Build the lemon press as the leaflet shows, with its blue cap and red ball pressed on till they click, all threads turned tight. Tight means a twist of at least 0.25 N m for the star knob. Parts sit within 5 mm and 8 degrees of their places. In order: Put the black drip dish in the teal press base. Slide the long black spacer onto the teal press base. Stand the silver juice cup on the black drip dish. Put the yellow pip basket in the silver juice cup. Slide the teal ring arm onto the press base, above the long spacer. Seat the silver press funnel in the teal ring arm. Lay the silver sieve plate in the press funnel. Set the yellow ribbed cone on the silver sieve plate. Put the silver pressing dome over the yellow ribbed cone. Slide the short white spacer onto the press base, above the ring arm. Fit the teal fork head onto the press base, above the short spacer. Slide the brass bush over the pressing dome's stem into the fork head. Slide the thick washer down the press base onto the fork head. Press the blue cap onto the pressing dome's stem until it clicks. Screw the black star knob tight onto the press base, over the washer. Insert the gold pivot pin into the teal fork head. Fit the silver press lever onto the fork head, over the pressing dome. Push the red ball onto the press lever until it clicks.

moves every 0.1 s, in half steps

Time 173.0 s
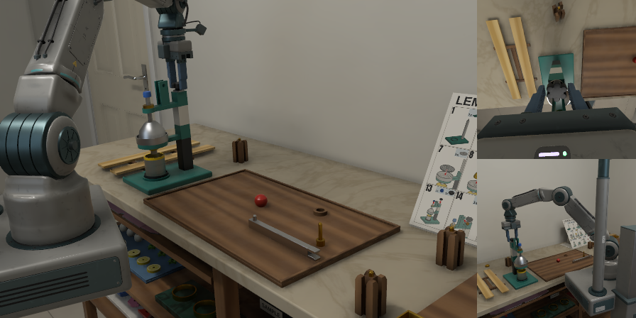C517 R453560611500600500569500428043e426487529

R499498498500388500500
R502500499500390500500
R500500500500390500500
R500500500500388500500
R500500500500388500500e515502496
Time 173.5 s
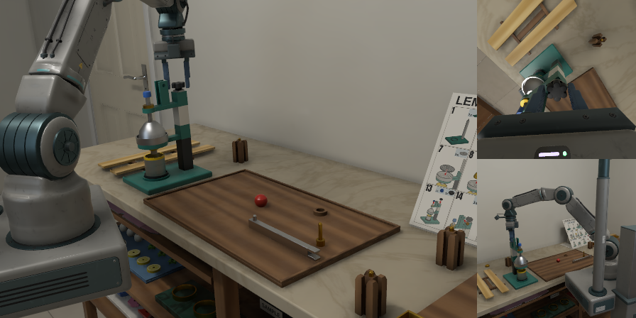C517 R453559611500600500598500519043e432487527

R502500499500388500500
R502500499500390500500
R500500500500390500500
R500500500500388500500
R500498500500388500500
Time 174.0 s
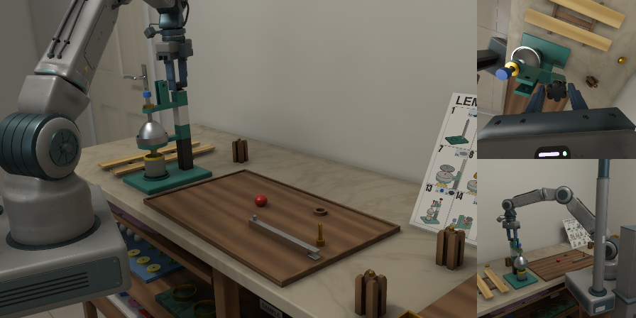C517 R453560611499600500538501592043e437487525

R500498500500388500500
R500500500500388500500
R500500500500396500500
R502500499500412500500
R502500499501436502500
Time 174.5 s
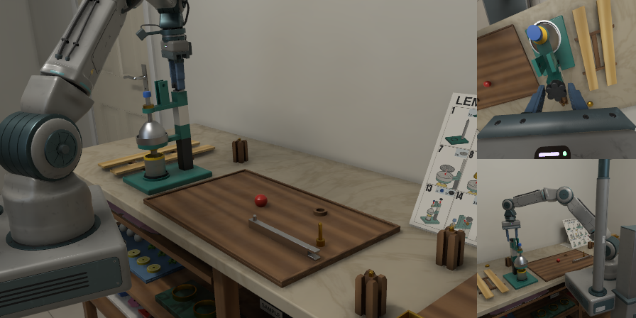C517 R454559611500600500453500588043e442489524

R500500500501466502500
hold
hold
hold
R502500499500502500487
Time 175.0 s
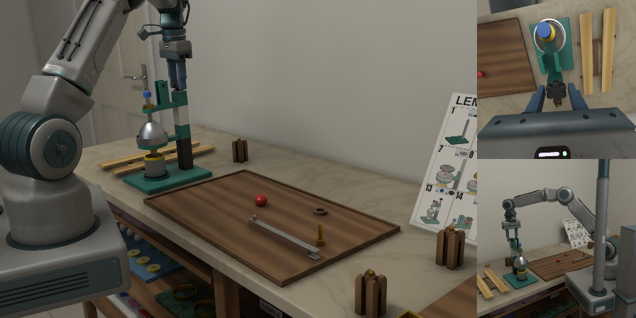C517 R453559611499600500445499583043e443489524

hold
hold
hold
R499500498500510500492
R499500498500534500500
R499500498500562500500
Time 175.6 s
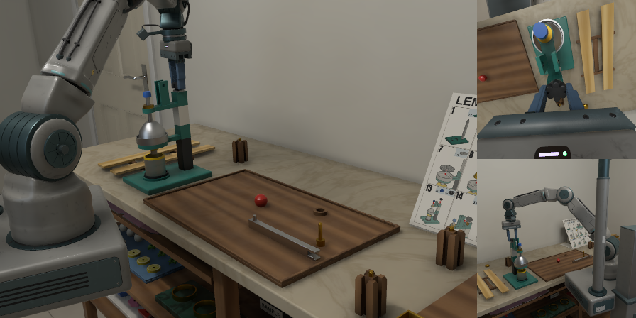C517 R454559611499600500454500589035e443489524

R499500498500588500500
R499500498500602500500
R499500498500608500500
R499500498500610500500
R499500498500612500500
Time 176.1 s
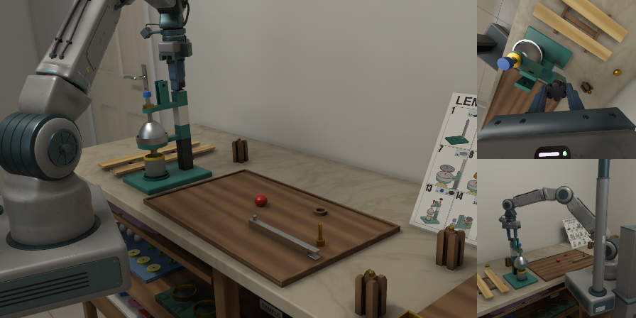C517 R454559611499600500530500596035e438487525

R499500498500612500500
R499500498498610501500e472498510
R499500498498610501500
R499500498498610501500
R499500498498610501500
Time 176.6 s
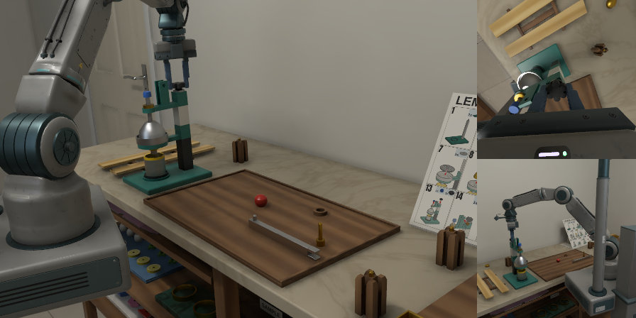C517 R454560611500600500598500519035e431486527

R499500498498612501500
R499500498498612501500
R499500498498610501500
R499500498500610503500
R499500498501612502500
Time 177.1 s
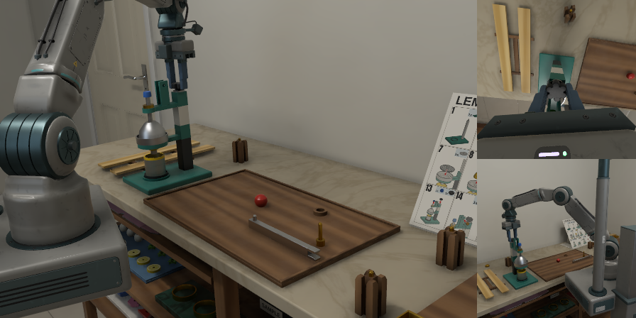C517 R454560611500600500570500429035e426487528

R499500498501612502500
R499500498501612502500
R499500498501604502500
R499500498501588502500
R499500498501568502500
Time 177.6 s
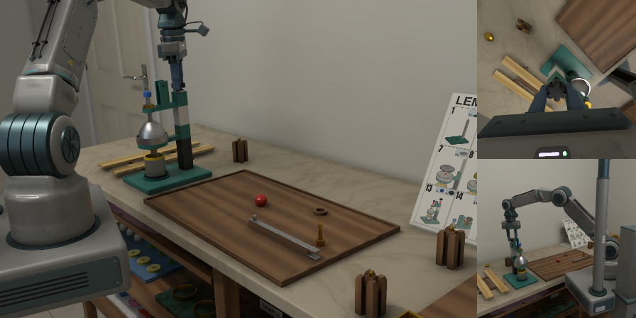C517 R454560611500600500492500400035e421487530

R499500498501546502500
R499500498501532502500
R499500498501528502500
R499500498501532502500
R499500498500534500500
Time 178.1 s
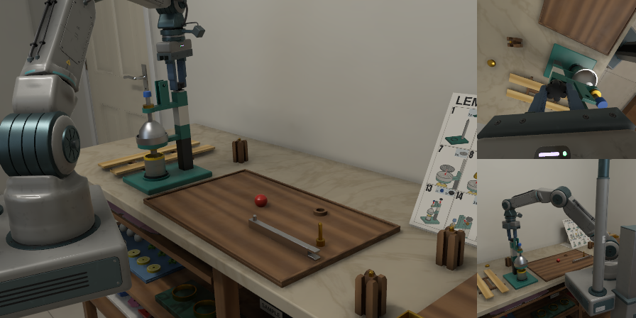C517 R454560611500600500454500411035e420488531

R499500498500536500500
R499500498500536500500
R499500498500534500500
R499500498500528500500e488502505
R499500498500520500500
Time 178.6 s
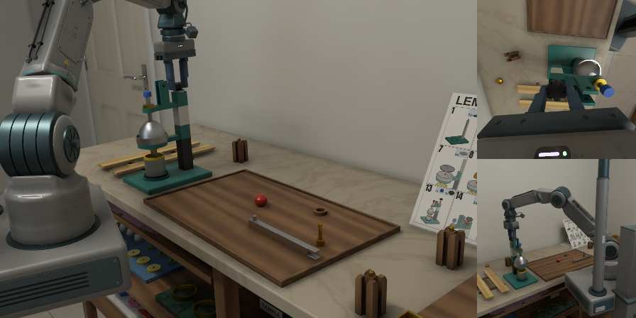C517 R454560611500600500431499428035e418488532

R499500498500512500500
hold
hold
R499500498500500500500
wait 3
R499500498500500500510
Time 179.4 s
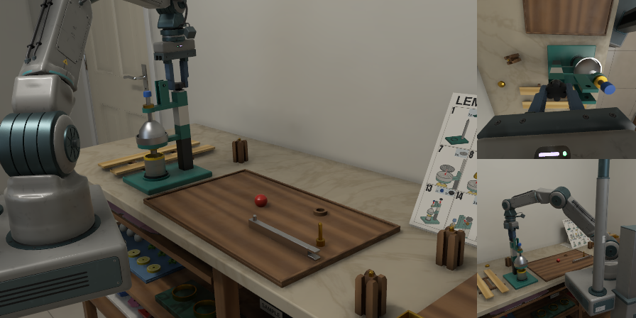C517 R454560611500600500427500431035e417488532

R499500498500500500508
hold
hold
hold
hold
R502472499
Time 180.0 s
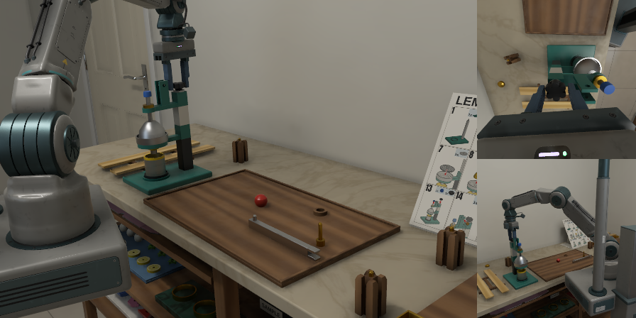C517 R453560611500600500427500431043e417488532

R504446492501498502500
R517428470504492505500
R534430446505484509487
R547456425507478515500
R555490413508474516500
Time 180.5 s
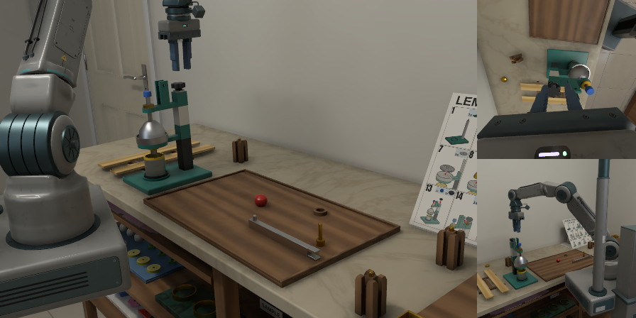C517 R459545602494600503435498424030e421481522

R556512407510472518500
R558518406510472518500
R558518406510472518500
R559520408508474516500
R559522408508474516500
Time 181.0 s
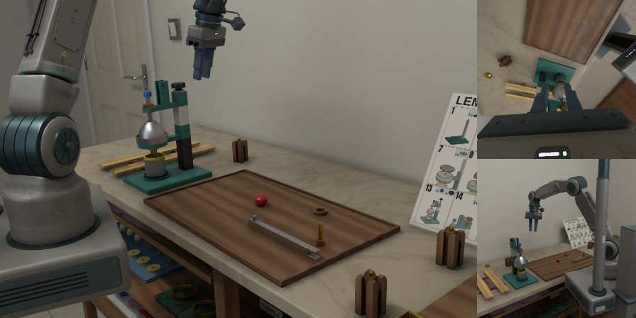C517 R475549578477597508455497411030e431474509

R556524407507472518500
R556528407507472518500
R556532407505472519500
R556536407505474519500e551518499
R554536409504474517500
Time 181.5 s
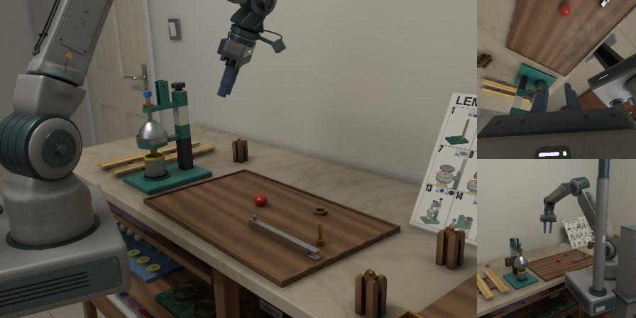C517 R489557554460591506478497402030e443476505

R553540410501474517500
R553542410501474517500
R554548412501474517500
R554550412501474517500
R553554413498476517500
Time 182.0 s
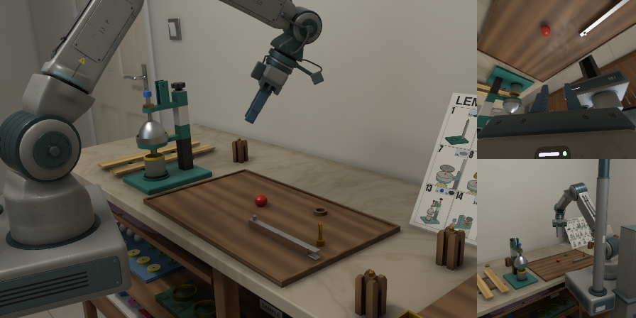C517 R502567534447585498499498400030e460484504

R551556414497476518500
R550558415496476517500
R550558415497476515500
R550558415497476515500
R551560414498476517500
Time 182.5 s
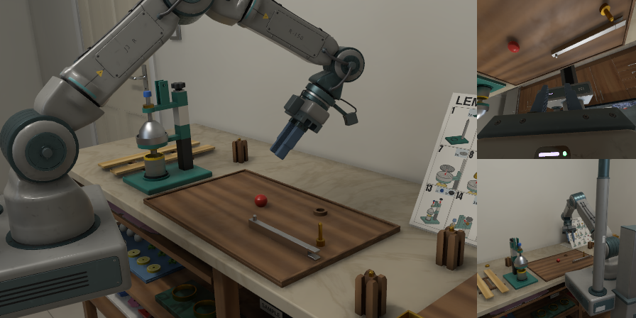C517 R515582512436575484521497402030e478500503

R552560416497476515500
R552560416497476515500
R551558417497476515500e555586486
R548556419497478515500
R536552440496484511500
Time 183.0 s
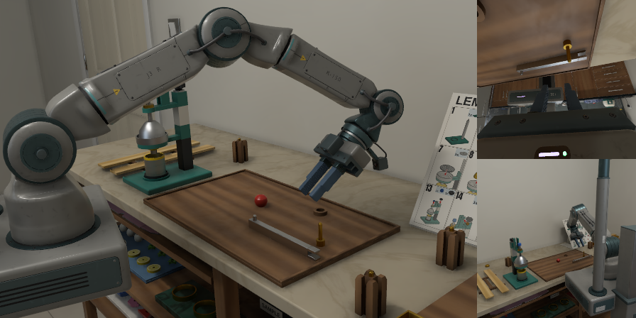C517 R530598488431564467543500410030e493521498

R522544464498490507500
R509526485
R502510496
hold
hold
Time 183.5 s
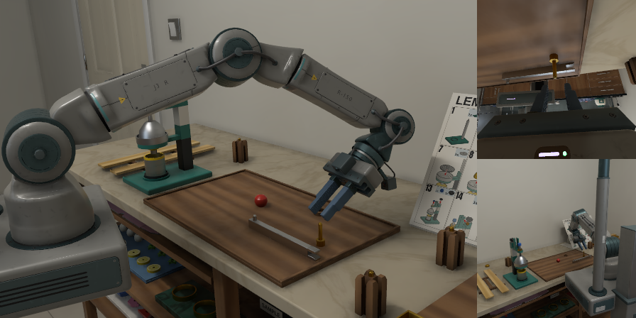C517 R533604483430561463547501412030e496528497

hold
hold
R500522500
R500546500
R500562500
R500560500
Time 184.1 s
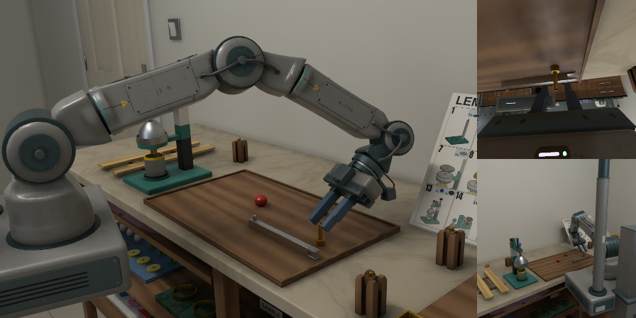C517 R533612483430561463547501412030e498533497

R498548501
R500534500
R500516500
hold
hold
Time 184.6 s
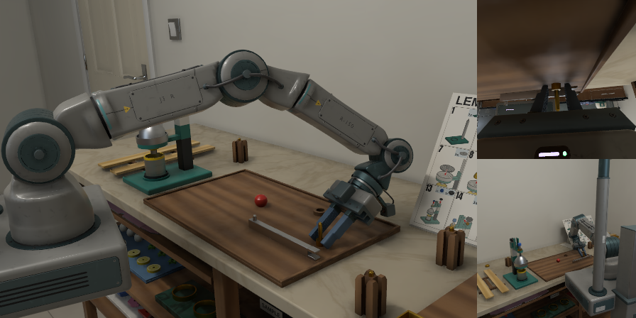C517 R533619483430561463547501412030e499538497

R500502500500500500485
hold
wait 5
R500502500500500500497
hold
hold
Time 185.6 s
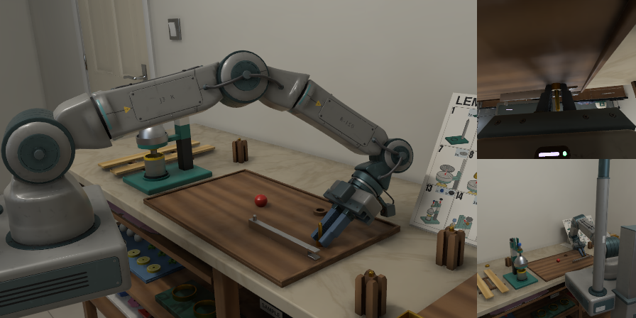C517 R533619483430561463547500412017e499538497

R495476507500502497500
R487452519501506492500
R467438548503514479500
R447444577506524469500
R434448596505530465500
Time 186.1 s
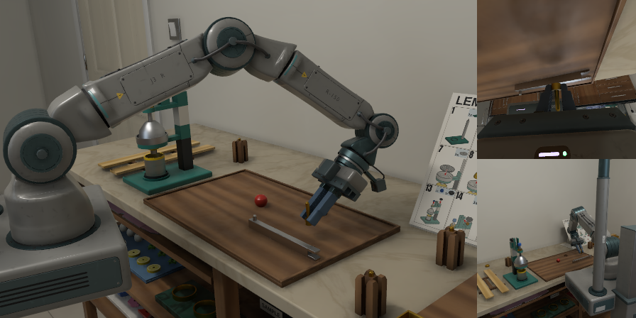C517 R527609492435571471538497408017e491520500

R432452600505534462500e411376534
R432454600505534462500
R433452599505534462500
R434452596505532462500
R434450596504532461500
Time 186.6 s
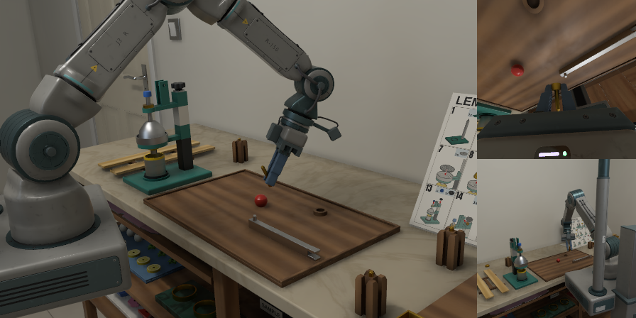C517 R509597517458590491507493400017e466490506

R434450596500532462500
R435450595498532463500
R437450593496530464500
R436448592494530464500
R434448593491532464500
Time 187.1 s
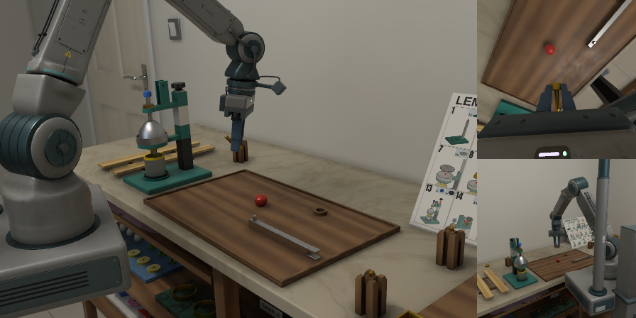C517 R492584541489599496478494403017e438475506

R434448590488532463500
R436448589486532465500
R433446589485532466500e418508536
R432448587481532467500e423520548
R430446588479534465500e429532558
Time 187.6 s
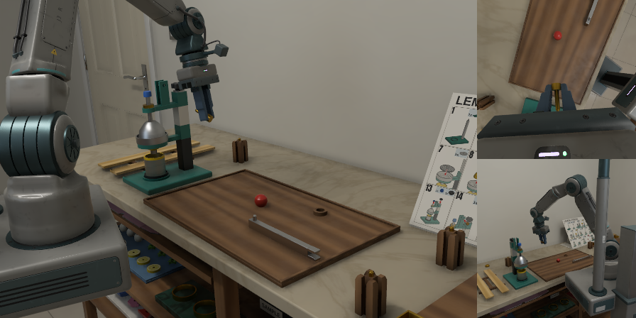C517 R476572562514598485452494413017e416474513

R432446587479534465500e437542568
R432444584481534467500e440554575
R434446583479532468500e448566582
R437452578480530470500
R452476558485522479500
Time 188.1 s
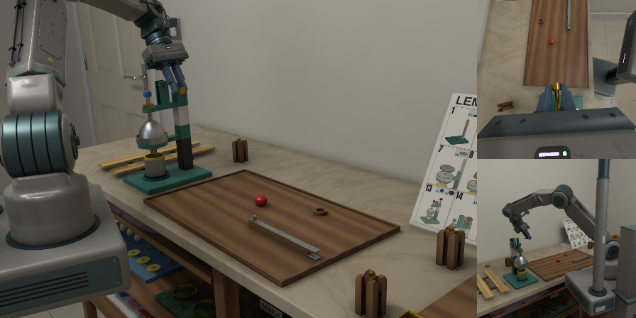C517 R457556586536584459426498433017e401488531

R470498535491514486500
R489506515495508494500
hold
R502502499
hold
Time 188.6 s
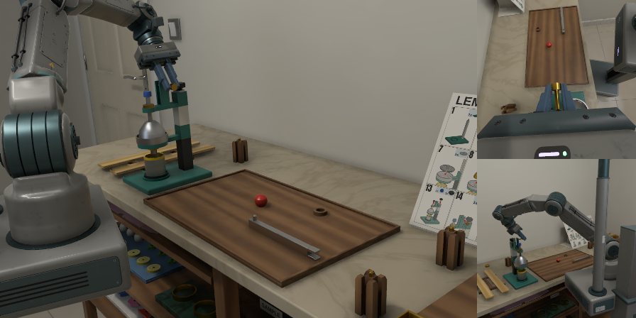C517 R453556591538579452421501438017e399495537

hold
hold
R498500501
R497500503501500502500
R497500505
R495498507
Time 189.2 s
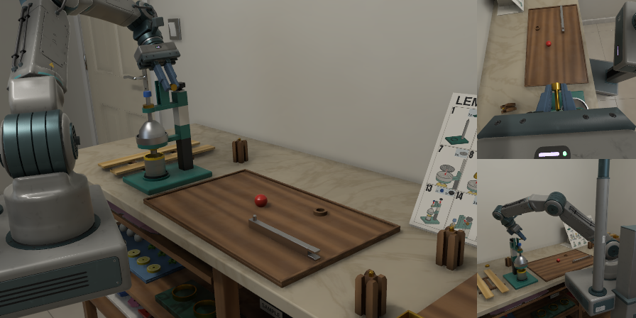C517 R452557591537580453421500438017e400495538

R494500508
R492500509
R492500509
R492500509504500502500
R494498508513500510500
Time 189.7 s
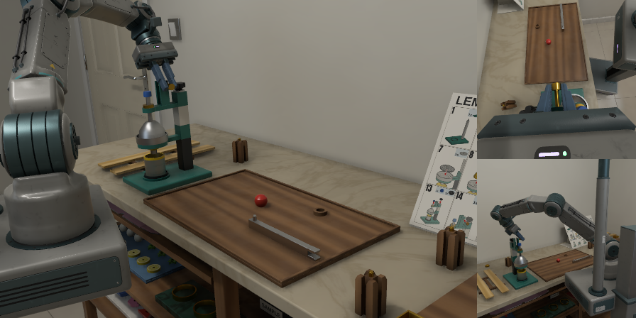C517 R450557594537580453421500438017e400496539

R495496507522500518500
R497496505528500521500
R495496507529500523500
R494496505529500523500
R495496507529500523500
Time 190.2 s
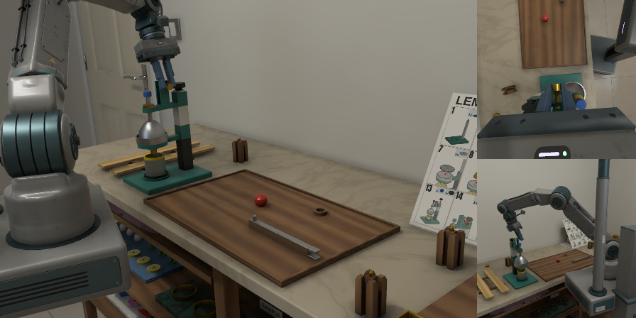C517 R449556595521594473421500438017e404487530

R495496507531500521500
R495496507529500523500
R494496505529500523500
R495496504528500521500
R495496504519500513500
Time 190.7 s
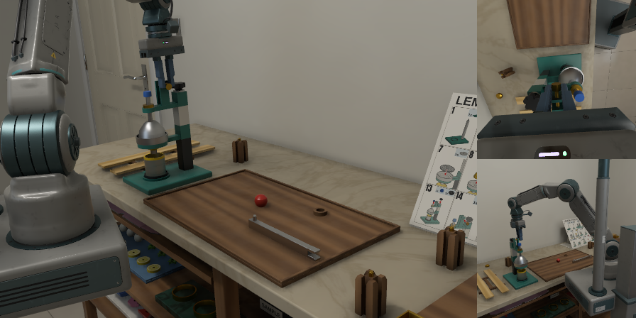C517 R448556597504600496421500438017e410479520

R497498505507500505500
hold
hold
hold
hold
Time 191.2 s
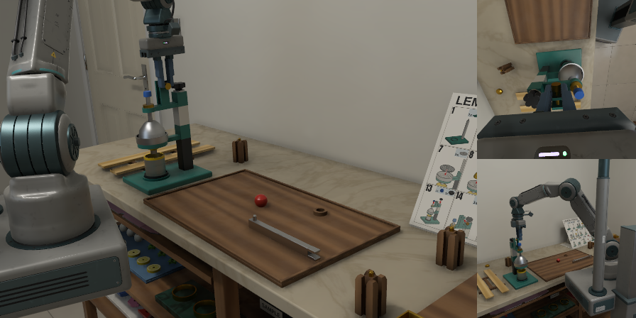C517 R447556598500600501421500438017e410478520

hold
R499500498500500500509
hold
hold
hold
R503500497
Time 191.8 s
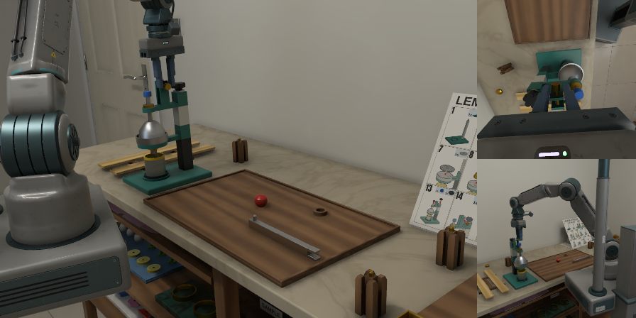C517 R447556598500600501421500438026e410478519

R511502485
R519506476
R520506474500498500500
R515504477
R500502482
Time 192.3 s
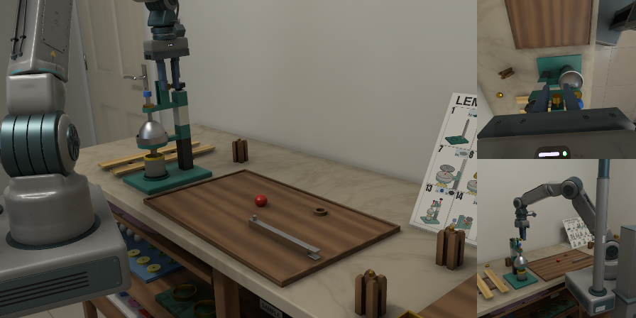C517 R451557593500600501422500438026e411476517

R489500486
R481498490
R482500491
R488500495
hold
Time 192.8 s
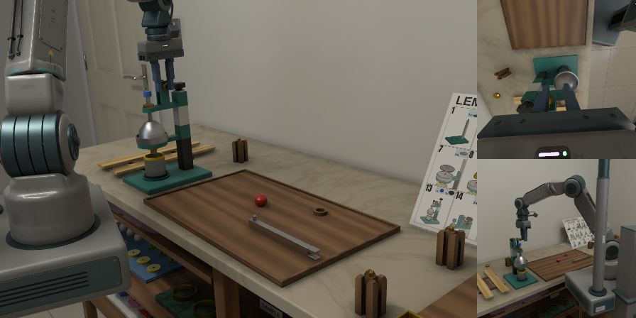C517 R447557590500600501422500438026e410474514

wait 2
R498500501
R497500505
R494500508
R492500509
R492500509
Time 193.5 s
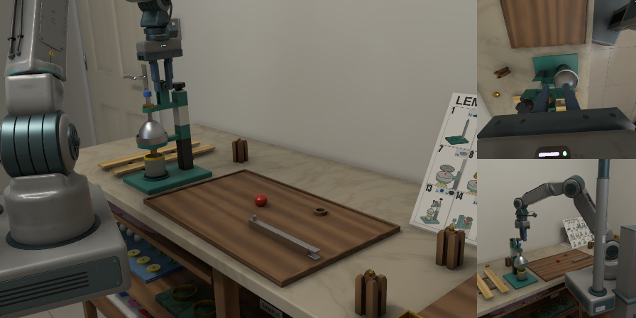C517 R446557591500600501422500438026e410475514

R494500508
R497500505
hold
hold
R512484483
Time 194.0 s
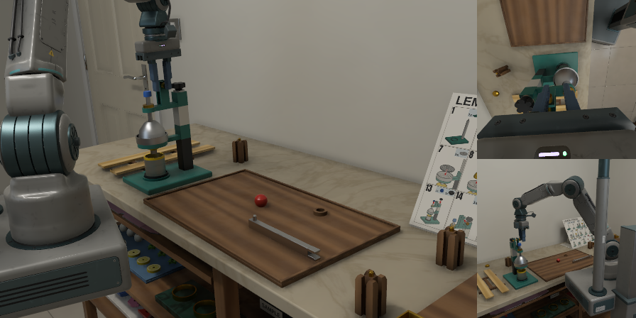C517 R445557593500600501422500438026e409475515

R526472466497500500508
R541490440496500498500
R553522423493500495500
R558542413493500495500
R559544411493500495500
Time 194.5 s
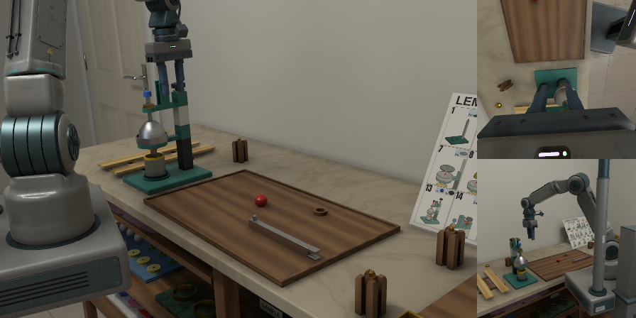C517 R456558578502600497422500438034e412471508

R557544412493502495500
R558544413492502494500e507494484
R558544413492500494500e508496488
R557544412492500494500
R559544411493500495500
